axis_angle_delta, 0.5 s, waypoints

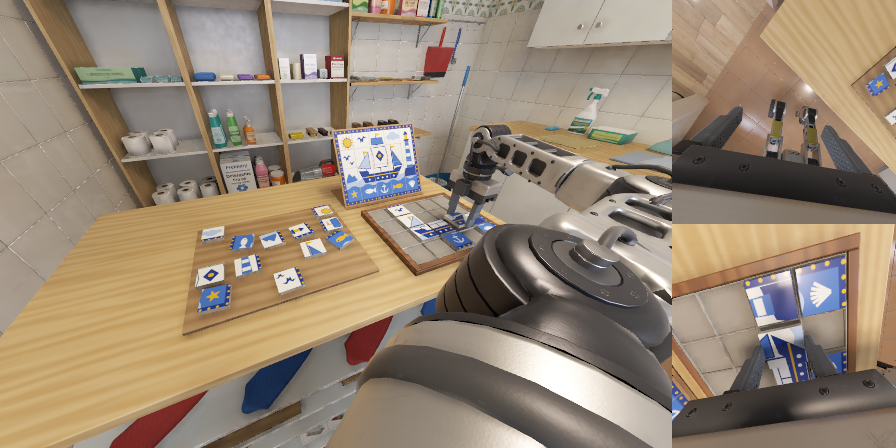R 145 -695 44, 0 1 -100, -87 49 0, 54. L 377 145 246, 0 0 -100, 0 -100 0, 110. Base. Head -52 36. Camera 94 -69 392, 50 -64 -58, -78 -62 0

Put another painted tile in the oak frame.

right position: 0.0 0.0 -1.2; rotation: -0.73 -0.69 0.03 0.3; gripper: 6.6
left position: 0.0 0.0 0.0
